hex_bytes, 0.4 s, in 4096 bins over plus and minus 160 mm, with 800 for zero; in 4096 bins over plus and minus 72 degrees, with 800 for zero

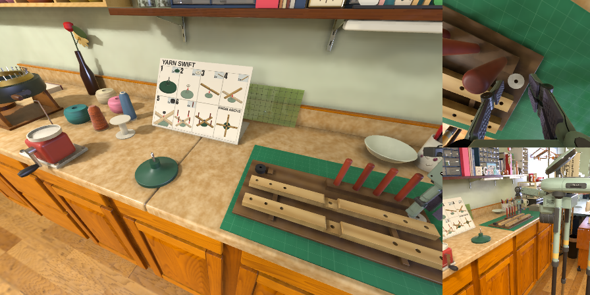R 506 399 272, 0 100 0, 100 0 6, 48. Base. Camera 446, 0 61 80, 100 0 0

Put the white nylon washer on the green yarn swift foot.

8017FF8BA7F98008009A6800800800
